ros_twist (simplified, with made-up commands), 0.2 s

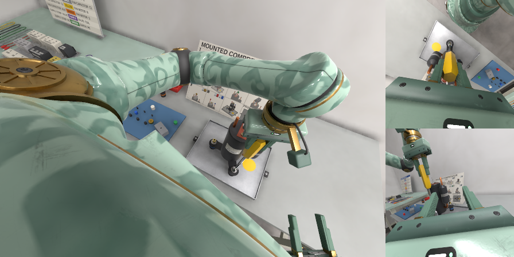R 293 -162 215, 68 69 25, 71 -70 1, 60. L 331 45 296, 0 1 -100, -57 82 0, 28. Base. Head 44 59. Camera 93 47 664, 37 36 -86, 69 -72 0

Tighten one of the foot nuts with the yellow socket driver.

right_twist: {linear: {x: 0.000, y: 0.000, z: 0.000}, angular: {x: 0.00, y: 0.00, z: 0.00}}
right_gripper: {position: 0.060}
left_twist: {linear: {x: 0.000, y: 0.002, z: 0.000}, angular: {x: 0.01, y: 0.00, z: 0.01}}
left_gripper: {position: 0.026}
cmd_vel: {linear: {x: 0.000, y: 0.000}, angular: {z: 0.00}}
head: {pan: 0.00, tilt: 0.00}
